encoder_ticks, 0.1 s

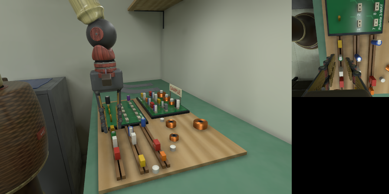R joints 15 13 38 105 0 24 -110, 478 -116 80, 0 0 -100, 99 10 0, 30. Torso joints 263. Camera 511 -604 325, 16 94 -31, 98 -18 -4
2214,2197,2482,3237,2047,2321,792,30,263

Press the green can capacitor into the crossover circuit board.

2213,2206,2485,3232,2046,2315,795,30,263
